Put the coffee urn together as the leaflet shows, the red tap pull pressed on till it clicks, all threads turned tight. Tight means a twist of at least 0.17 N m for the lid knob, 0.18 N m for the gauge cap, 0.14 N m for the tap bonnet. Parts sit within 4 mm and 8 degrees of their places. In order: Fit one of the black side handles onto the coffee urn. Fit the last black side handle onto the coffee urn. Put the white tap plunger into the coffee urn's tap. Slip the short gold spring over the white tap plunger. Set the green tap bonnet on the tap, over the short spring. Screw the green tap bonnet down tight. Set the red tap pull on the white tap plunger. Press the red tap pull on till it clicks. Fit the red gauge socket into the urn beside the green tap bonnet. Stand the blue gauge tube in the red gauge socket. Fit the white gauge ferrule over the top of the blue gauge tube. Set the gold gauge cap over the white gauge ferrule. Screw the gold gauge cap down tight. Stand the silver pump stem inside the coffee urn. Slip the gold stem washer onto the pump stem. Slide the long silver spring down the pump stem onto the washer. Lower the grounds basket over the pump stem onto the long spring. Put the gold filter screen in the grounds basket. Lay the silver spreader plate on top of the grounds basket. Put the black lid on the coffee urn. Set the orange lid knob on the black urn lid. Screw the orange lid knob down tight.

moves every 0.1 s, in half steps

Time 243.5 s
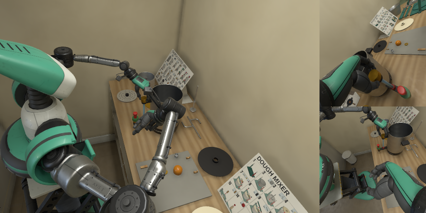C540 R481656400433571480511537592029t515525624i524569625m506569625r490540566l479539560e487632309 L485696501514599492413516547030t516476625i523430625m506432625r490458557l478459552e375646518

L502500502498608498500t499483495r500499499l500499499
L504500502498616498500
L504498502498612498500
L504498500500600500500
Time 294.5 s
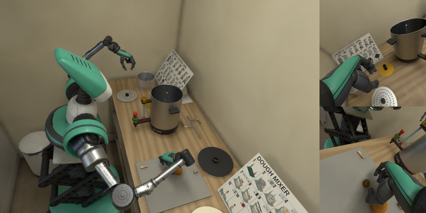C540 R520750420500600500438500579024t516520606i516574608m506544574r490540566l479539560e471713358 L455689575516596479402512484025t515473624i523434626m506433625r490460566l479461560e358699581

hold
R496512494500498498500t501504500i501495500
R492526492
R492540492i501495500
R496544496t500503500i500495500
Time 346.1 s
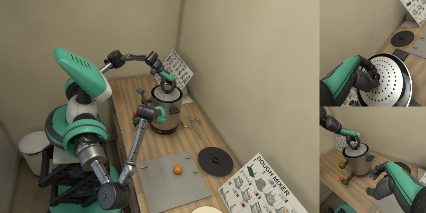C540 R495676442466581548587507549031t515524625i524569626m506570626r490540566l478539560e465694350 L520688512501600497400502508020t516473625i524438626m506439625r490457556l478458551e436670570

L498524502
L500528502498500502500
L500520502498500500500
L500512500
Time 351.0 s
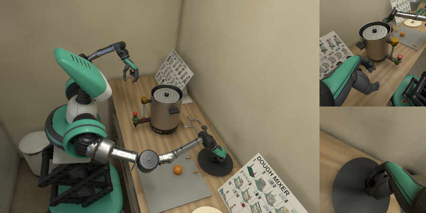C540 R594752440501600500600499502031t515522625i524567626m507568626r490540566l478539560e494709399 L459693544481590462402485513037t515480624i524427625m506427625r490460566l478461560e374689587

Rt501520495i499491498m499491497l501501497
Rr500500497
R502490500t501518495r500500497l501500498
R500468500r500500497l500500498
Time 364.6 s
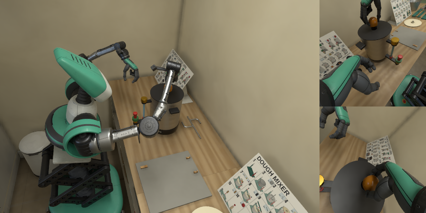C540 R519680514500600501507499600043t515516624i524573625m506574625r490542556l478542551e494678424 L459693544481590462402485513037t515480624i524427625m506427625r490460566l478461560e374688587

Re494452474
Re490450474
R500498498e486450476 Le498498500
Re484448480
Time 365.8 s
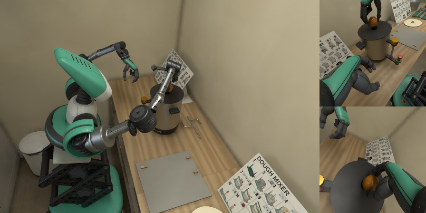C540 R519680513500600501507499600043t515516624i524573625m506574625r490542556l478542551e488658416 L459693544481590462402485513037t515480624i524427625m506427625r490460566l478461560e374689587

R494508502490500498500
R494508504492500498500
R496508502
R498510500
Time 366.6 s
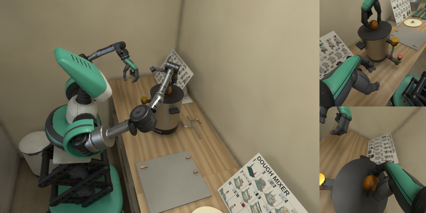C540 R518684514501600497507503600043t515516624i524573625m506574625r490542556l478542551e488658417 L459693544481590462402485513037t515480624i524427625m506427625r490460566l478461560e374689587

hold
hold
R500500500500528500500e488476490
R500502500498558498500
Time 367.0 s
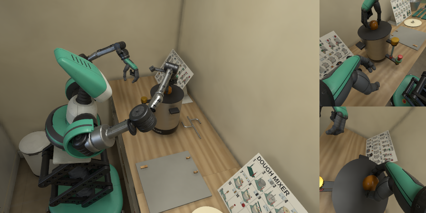C540 R519685514500600496518503598042t515516624i524573625m506574625r490542556l478542551e487657416 L459693544481590462402485513037t515480624i524427625m506427625r490460566l478461560e374689587

R500500500498588498500
R500500500500604498500e450432506
R502500500500614498500e448438528
R502500500500616498500e462464548
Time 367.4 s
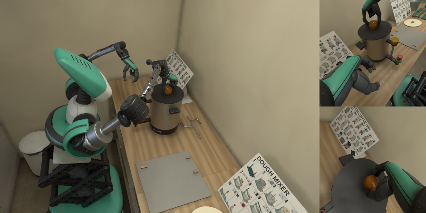C540 R519685514498600496578504563042t514516624i524573625m506574625r490542556l478542551e479645417 L459693544481590462402485513037t515480624i524427625m506427625r490460566l478461560e374689587

R502498500500616498500e480492566
R502498500500616498500
R502498500500618498500e473510598
R498496500498614498500t503519497i498492499r500501500e481534606
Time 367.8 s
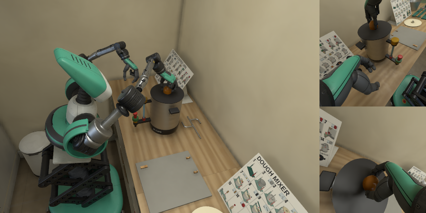C540 R519685514496600500599504488042t514516624i524573625m506574625r490542556l478542551e474644432 L459693544481590462402485513037t515480624i524427625m506427625r490460566l478461560e374689587

R498496498498600498500e493554598
R498500498498580500500e495560582
R498502496498548500500
hold
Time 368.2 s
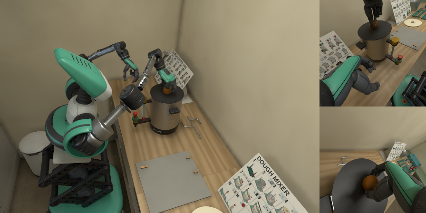C540 R519685514496600501583504444043t515516625i523573626m506574625r490543556l478542551e473654448 L460693545481590462402485513037t515480624i524427625m506427625r490460566l478461560e374689587

R498498498
R498498500500500500500
hold
hold
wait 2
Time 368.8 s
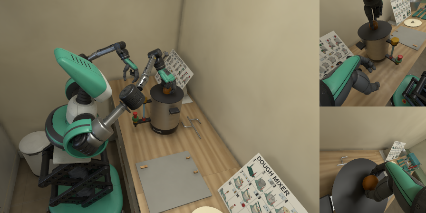C540 R519685514496600501583504444043t516516625i523573626m506574625r490543556l478542551e473654448 L459693544481590462402485513037t515480624i524427625m506427625r490460566l478461560e374689587

R500498498500496500500t500510499i500495499m500495499
R500498500500488500500t499500500i500499500m500499500
R500500500500464498500t500499500i500501500m500501500
R498500500500438498500t500499500i500502500m500502500
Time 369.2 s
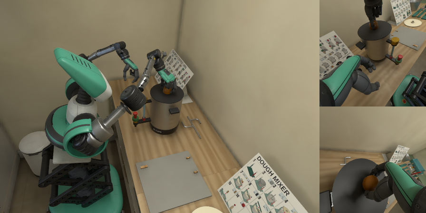C540 R519685514497600500591503458046t516514625i524575626m506575626r490543556l478542551e474653445 L459693545481590462402485513037t515480624i524427625m506427625r490460566l478461560e374689587

R498500498500408496500t500498500i500502500m500502500
R498500498502388496500t500498500i500503500m500503500e557512388
R498502498502378498500t499496500i500506500m500505500r500499504l500498503
R500502498502378500500t499498500l500499503
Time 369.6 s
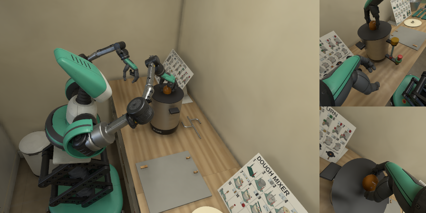C540 R519685514500600499595500532054t515511625i524580626m506580626r490542558l478541552e484654425 L459693544481590462402485513037t515480624i524427625m506427625r490460566l478461560e374689587

R500500500502376502500t499500500r500498507l501498505
R500500502502376502500r500500504l501499503e536560450
R500500502502376502500m501500500r500501503l500500503
R500500500502376504500r500500502l500500503
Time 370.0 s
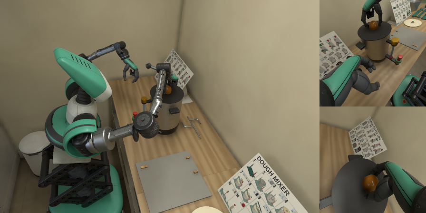C540 R519685514501600500538500592055t515512625i524582626m506581626r490542563l478540557e491665414 L459693544481590462402485513037t515480624i524427625m506427625r490460566l478461560e374688587

R500502500500376504500l500500502
R500500502500378504500e496524574
R498500502502394502500r500499501l501500501
R496498500502416500500
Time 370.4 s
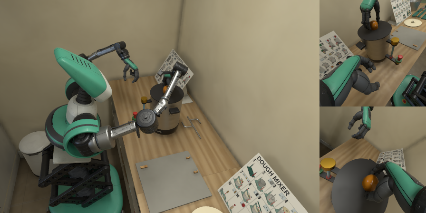C540 R519685514499600500463500593055t515512625i524582626m507581626r490541565l479540559e492671427 L459693544481590462402485513037t515480624i524427625m506427625r490460566l478461560e374688587

R496500498502450500500r500499501
Rr500500501l500499501
R502500498500496500500
hold
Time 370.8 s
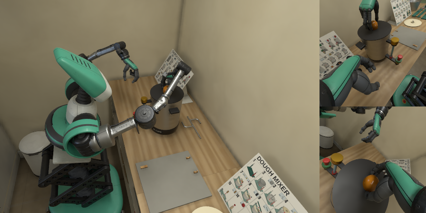C540 R519685514499600500449499586055t515512625i524582626m507581626r490540566l478539560e490671434 L459693544481590462402485513037t515480624i524427625m506427625r490460566l478461560e374688587

hold
hold
R500498502500504500500t500505500i500495500m500494500
R500498504500508500500
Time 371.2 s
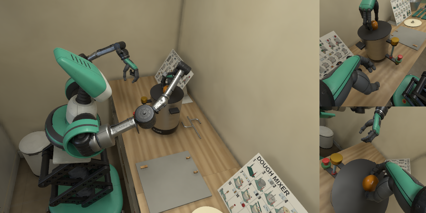C540 R519685514499600500450499587050t515514625i524579626m507578626r490540566l478539560e490671434 L459693544481590462402485513037t515480624i524427625m506427625r490460566l478461560e374688587

R500498502500508500500i500495500m500494500
Rt500499500i500494500m500494500
R500498500500504500500i500494500m500497500
R500500500500508500500i500497499m500499499
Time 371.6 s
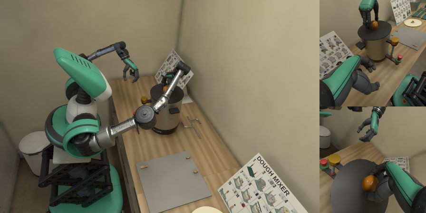C540 R519685514499600500454499589046t515512625i524573626m507573626r490540566l478539560e490671433 L459693544481590462402485513037t515480624i524427625m506427625r490460566l478461560e374688587

R500500498500530498500t501509499i500498499m500497499r500500499l501500499e514498462
R500502498500558498500t501517498i499496499m499494498r500500497l501500497
R500502496500586498500t502521497i499493499m499491498
R500502496500604500500t502518497i499492499m500491497r500500497l501500497e507474422
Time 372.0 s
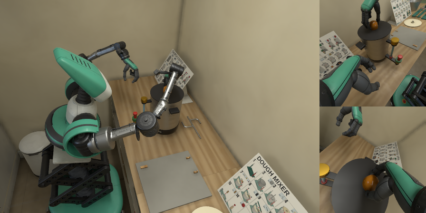C540 R519685514500600500496500600042t514516624i524573625m506573625r490540563l479539557e493671422 L459693544481590462402485513037t515480624i524427625m506427625r490460566l478461560e374688587

R500502498500612500500t502518497i499490498m500489497r500500497l501500497
R500502498500614498500
R500502500500616498500r500500497l500500498e474438496
R500502500500616498500l500500498
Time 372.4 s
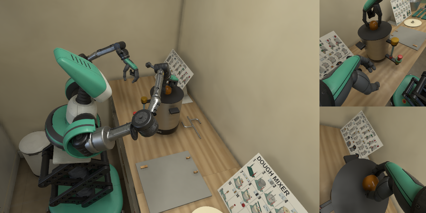C540 R519685514500600501568500574042t514516624i524573625m506573625r490540560l479539554e490662414 L459693544481590462402485513037t515480624i524427625m506427625r490460566l478461560e374689587

R500502500500616498500r500501497l500501498
R500502498498616498500e460450570
R500502498498616500500
R498502500498614498500r500501498l500501499
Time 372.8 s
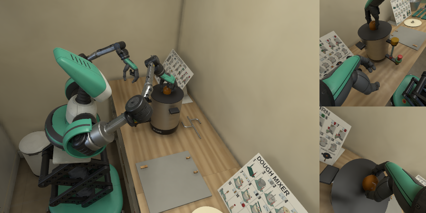C540 R519686513500600501600500504042t514516624i524573625m506572625r490541558l479540552e483652425 L459693544481590462402485513037t515480624i524427625m506427625r490460566l478461560e374688587

R498502500498600498500
R498502500498580498500
R498502500498548500500r499501499l500501499e484518550
hold
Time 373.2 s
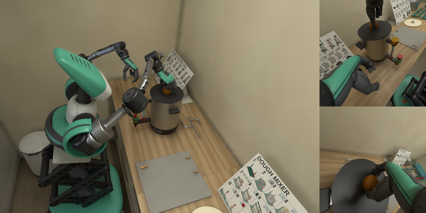C540 R519686513500600501591500459042t514516624i524572625m506572625r490542556l478541551e477653441 L459693544481590462402485513037t515480624i524427625m506427625r490460566l478461560e374688587

hold
hold
hold
R498502500498496500500t502509499i499496500m500495499
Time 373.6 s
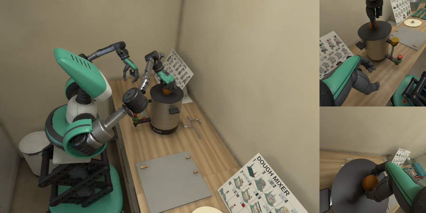C540 R519686513500600501591500459042t514515624i524572625m506572625r490542556l478542551e477654441 L459693544481590462402485513037t515480624i524427625m506427625r490460566l478461560e374689587

R498502500498488500500t499500500i500499500m500499500
R500500500500464502500t500499500i500501500m500501500
R500500502500438502500t499499500i500501500m500502500
R500498502500410502500t499498500i500502500m500502500e535500416
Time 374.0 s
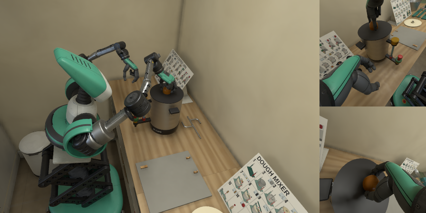C540 R519686514500600500599500487047t515513625i524574625m506575626r490542556l478542551e480653435 L459693544481590462402485513037t515480624i524427625m506427625r490460566l478461560e374689587

R500496500500390502500t499498500i500503500m500503500
R500494500500378502500t500496500i500506500m500507500r500500503l500499503
R500498500502376502500t501498500i500506500r500499503e541546418
R500498500502376502500t501501500i500504500r500498507l501498506
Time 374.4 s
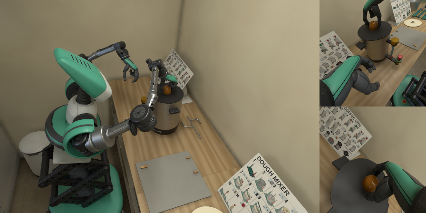C540 R519685514500600500577500564056t515510625i524580625m506581626r490541559l478541554e488658418 L459693544481590462402485513037t515480624i524427625m506427625r490460566l478461560e374689587

R500498500502378502500
R500498500500378502500r500500504l500500503
R500500500500380502500r500500502l500500502
R500500502502394502500r500500502
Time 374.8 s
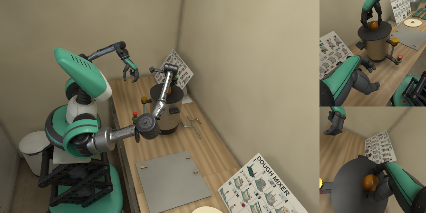C540 R519685514500600499505501600055t515512625i524581625m506582626r490540564l478540558e493670417 L459693544481590462402485513037t515480624i524427625m506427625r490460566l478461560e374689587

R500500502502414502500r500500502e496516556
R498498502502450502500l501500501
R498498500500480500500
hold
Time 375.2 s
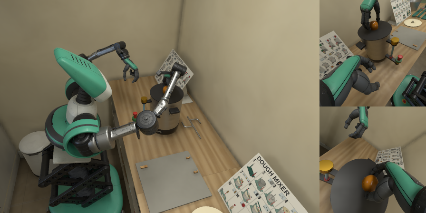C540 R519685514500600500475500597055t515512625i524581625m506582626r490540566l479539559e493672425 L459693544481590462402485513037t515480624i524427625m506427625r490460566l478461560e374689587

hold
hold
R500500500500504500500t500505500i500495500m500494500
R498498500500508500500
Rt500505500i500495500m500494500
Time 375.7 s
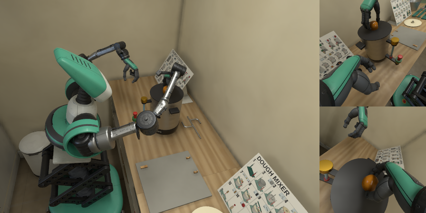C540 R519685514500600500477500597048t515514625i524577625m506577626r490541566l479539559e493672424 L459693544481590462402485513037t515480624i524427625m506427625r490460566l478461560e374689587

R498498500500504500500t500499500i500495500m500494500
R500500500500504500500i500495500m500494500
R500500500500510500500t501503499i500499499m500498499
R500500498500532500500t501512498i499498499m500498498r500500499l500500499
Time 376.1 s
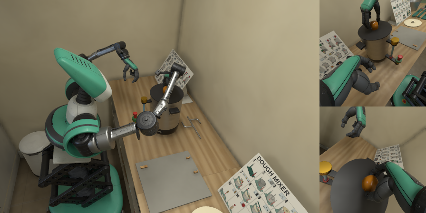C540 R519685514500600500481500598045t514513624i524574625m506572626r490541566l479539559e493672423 L459693544481590462402485513037t515480624i524427625m506427625r490460566l478461560e374689587

R500502498500560498500t502519497i499496499m500496498r500500497l500500497
R500502498500590498500t502519497i499493499m500493498
R498502500500610498500i499491499m500491498r500500497l501501497e488454458
R498502500500620498500r500500497
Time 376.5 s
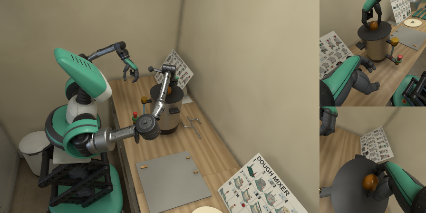C540 R519685514500600500526500597042t514517624i524575625m506574625r490540563l479540557e492668415 L459693544481590462402485513037t515480624i524427625m506427625r490460566l478461560e374688587

R498500500500622498500l501501498e470432514
R500502502500622500500r500500497l500500498
R500500502500622500500e460446568
R500500502500622498500r500501497l500500498
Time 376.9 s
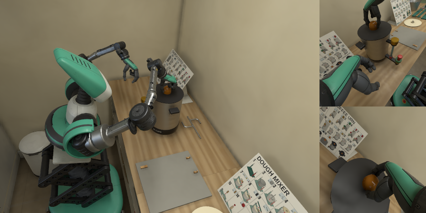C540 R519686514499600501593501537042t513517624i524574625m506573625r490540559l479540554e486656421 L459693544481590462402485513037t515480624i524427625m506427625r490460566l478461560e374689587

R498500500498620498500
R496500500498604498500e455488600
R496500500498584500500t504517498r500501498l500501499
R496500500498550500500
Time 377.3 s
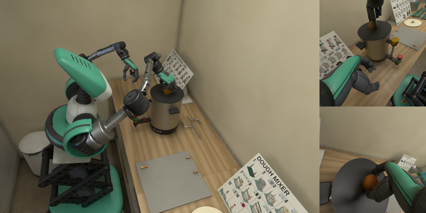C540 R519686514500600501594500467042t513517624i524574625m506573625r490541557l478541552e478653439 L459693544481590462402485513037t515480624i524427625m506427625r490460566l478461560e374689587

hold
hold
R498500502
hold
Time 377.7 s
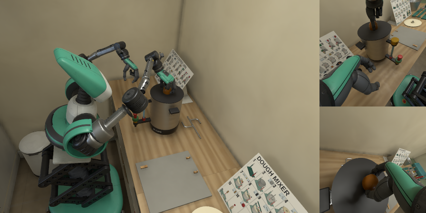C540 R519686513500600500591500459042t515517624i524574625m506573625r490542556l478541551e477653442 L459693544481590462402485513037t515480624i524427625m506427625r490460566l478461560e374689587

hold
R498500502500496500500t501509499i499495499m500495499
R500500502500488500500t500499500i500499500m500499500
R500500502500466500500i500501500m500501500
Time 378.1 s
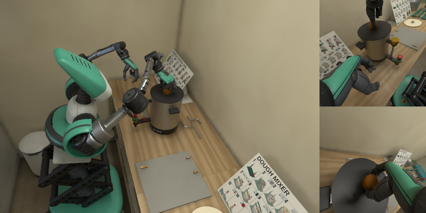C540 R519686514500600500593500464044t514516624i524575625m506574626r490542556l478541551e477653441 L459693544481590462402485513037t515480624i524427625m506427625r490460566l478461560e374689587

R500500502500438500500t500499500i500501500m500502500
R500498502500408502500t500498500i500502500m500502500e535498414
R502496500500390502500t500497500i500503500m500502500
R500496500500380502500t500495500i500505500m500506499r500500503l500499501
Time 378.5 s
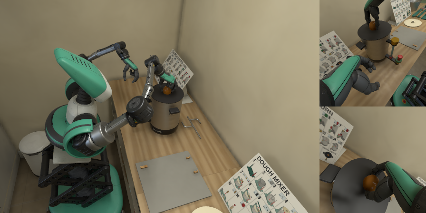C540 R519686514500600500596500527050t514513624i524578626m506577626r490542556l478541551e484654426 L459693544481590462402485513037t515480624i524427625m506427625r490460566l478461560e374689587

R500498500502378502500t500498500m500505499r500499504l501497503e543548420
R500500500502376502500i500502500r500498507l501498505
R500498500502376502500t501501500
R500500498500376502500r500500504l500499503
